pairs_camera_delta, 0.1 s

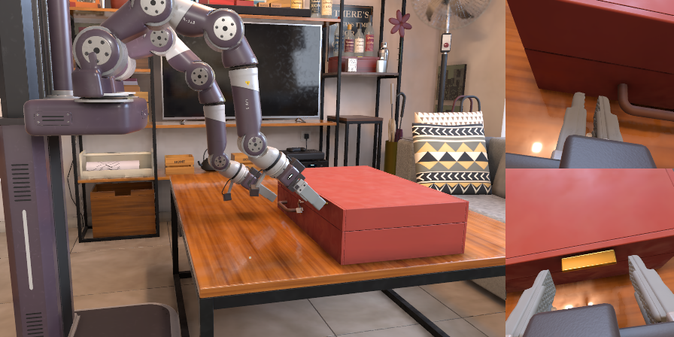R 157 80 1121, 71 64 29, 23 18 -96, 80. L 63 95 1468, 79 55 28, 22 18 -96, 13. Base. Camera 423, 0 -98 -18

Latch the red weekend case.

R: position x=-10 y=-10 z=-4 rotation rx=+0.0 ry=+0.0 rz=+0.0 | L: position x=-16 y=-3 z=-5 rotation rx=+0.0 ry=-0.1 rz=+0.2 grip=+7 | base forward=+0 left=+0 turn_left=+0.0
